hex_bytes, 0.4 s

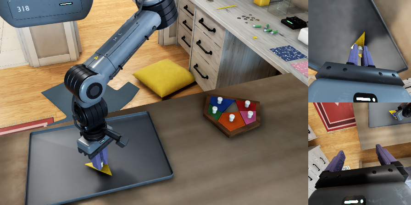R -422 278 372, 0 100 0, 94 0 33, 94. L -156 682 545, 0 100 0, -58 0 -81, 15. Base. Camera 717, 0 64 77, 100 -1 0

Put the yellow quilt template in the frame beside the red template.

8008008008008008000008916B361E7F47FE93DFF8800800800
